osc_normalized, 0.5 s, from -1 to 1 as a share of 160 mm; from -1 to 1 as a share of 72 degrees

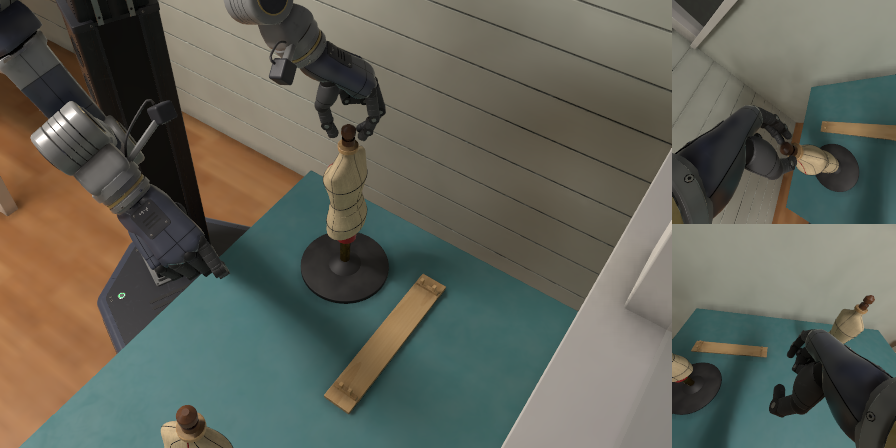R 492 -58 272, -4 42 -91, 100 9 0, 30, tips 16 16 107, 16 78 108, 6 44 74, -10 40 66, -22 40 59. L 433 191 343, 0 0 -100, -46 -89 0, 26, tips 15 -26 125, 23 -68 125, 7 -67 125, -10 -40 66, -21 -39 60. Base. Camera 1048 -194 989, -55 33 -77, 51 86 1

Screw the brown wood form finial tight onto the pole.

[-0.002, 0.003, 0.001, 0.000, 0.000, 0.000, 0.37, 0.000, 0.000, 0.000, 0.000, 0.000, 0.000, 0.000, 0.000, 0.000, 0.000, 0.000, 0.000, 0.000, 0.000, 0.000, -0.002, -0.001, 0.002, -0.002, -0.001, 0.003, 0.63, 0.001, -0.035, 0.000, 0.000, 0.028, 0.000, 0.000, 0.031, 0.000, 0.000, 0.000, 0.000, 0.000, 0.000, 0.000, 0.000, 0.000, 0.000]
